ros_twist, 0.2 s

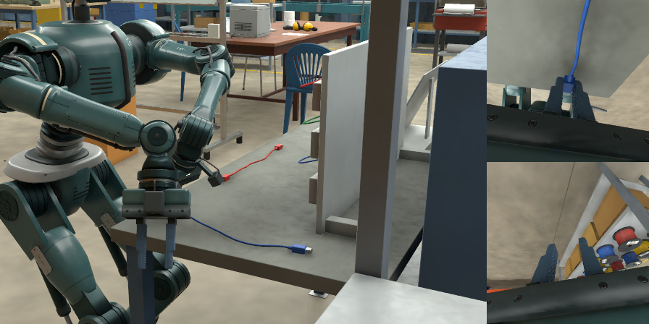R 566 -463 85, 22 -42 -88, 89 46 1, 34. L 353 -129 39, -46 6 -89, -13 -99 0, 15. Base. Camera 1147 -1250 555, -45 85 -29, 88 47 0

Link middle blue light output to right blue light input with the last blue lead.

right_twist: {linear: {x: 0.000, y: 0.000, z: 0.000}, angular: {x: 0.00, y: 0.00, z: 0.00}}
right_gripper: {position: 0.034}
left_twist: {linear: {x: 0.123, y: 0.147, z: 0.006}, angular: {x: 0.03, y: 0.01, z: -0.54}}
left_gripper: {position: 0.000}
cmd_vel: {linear: {x: 0.000, y: 0.000}, angular: {z: 0.00}}
